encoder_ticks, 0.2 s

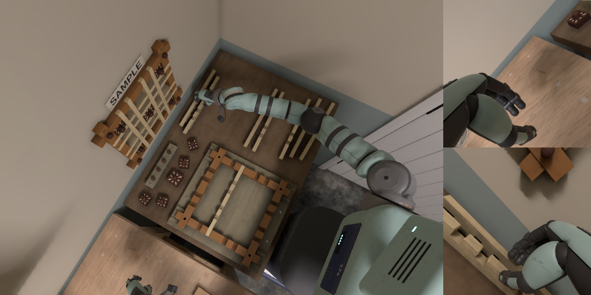R joints 56 39 -37 52 51 -42 33, 719 -318 40, 26 1 -97, 97 0 26, 19, tips 13 24 104, 18 55 106, 4 55 105. L joints 36 65 -24 100 75 -80 56, 546 359 110, 0 0 -100, -100 0 0, 25, tips 12 -20 104, 18 -58 105, 4 -58 105. Torso joints 269. Base. Camera 410 89 1091, 13 -25 -96, -88 -48 0
2683,2493,1628,2634,2632,1571,2423,19,13,24,104,18,55,106,4,55,105,2459,2790,1771,3191,2904,1139,2680,25,12,-20,104,18,-58,105,4,-58,105,269,0,0,2048

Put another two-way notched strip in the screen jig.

2678,2479,1624,2609,2618,1603,2410,17,13,25,105,18,53,106,4,53,105,2459,2790,1771,3191,2904,1139,2680,25,12,-20,104,17,-58,105,4,-58,105,269,0,0,2048
